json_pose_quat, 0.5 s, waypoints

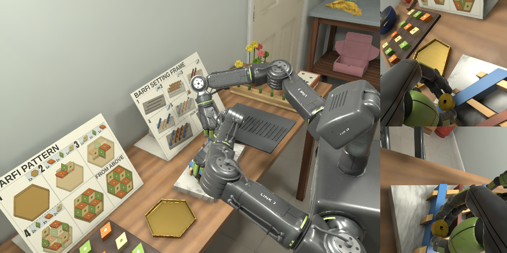R 462 -301 68, 0 0 -100, -63 77 0, 22, tips 15 28 124, 24 66 126, 6 64 126, -10 41 66, -22 39 60. L 445 -101 68, -1 1 -100, -63 -78 0, 22, tips 15 -29 124, 24 -65 126, 6 -65 126, -10 -41 66, -22 -39 60. Base. Camera 158 746 932, 29 -75 -59, -95 -32 -7
{"right": {"position": [0.462, -0.301, 0.068], "rotation": [0.002, 0.336, -0.942, 0.000], "gripper": 0.022, "thumb": [0.015, 0.028, 0.124], "index": [0.024, 0.066, 0.126], "middle": [0.006, 0.064, 0.126], "ring": [-0.010, 0.041, 0.066], "little": [-0.022, 0.039, 0.060]}, "left": {"position": [0.445, -0.101, 0.068], "rotation": [0.004, -0.943, 0.332, 0.004], "gripper": 0.022, "thumb": [0.015, -0.029, 0.124], "index": [0.024, -0.065, 0.126], "middle": [0.006, -0.065, 0.126], "ring": [-0.010, -0.041, 0.066], "little": [-0.022, -0.039, 0.060]}, "base": [0.000, 0.000, 0.000]}

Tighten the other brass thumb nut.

{"right": {"position": [0.462, -0.302, 0.069], "rotation": [0.001, -0.095, -0.996, 0.004], "gripper": 0.004, "thumb": [0.017, 0.045, 0.119], "index": [0.023, 0.053, 0.122], "middle": [0.006, 0.053, 0.121], "ring": [-0.010, 0.041, 0.062], "little": [-0.020, 0.040, 0.055]}, "left": {"position": [0.445, -0.100, 0.068], "rotation": [0.003, -0.713, 0.701, 0.005], "gripper": 0.005, "thumb": [0.016, -0.045, 0.119], "index": [0.023, -0.056, 0.123], "middle": [0.006, -0.055, 0.122], "ring": [-0.010, -0.040, 0.061], "little": [-0.020, -0.040, 0.054]}}
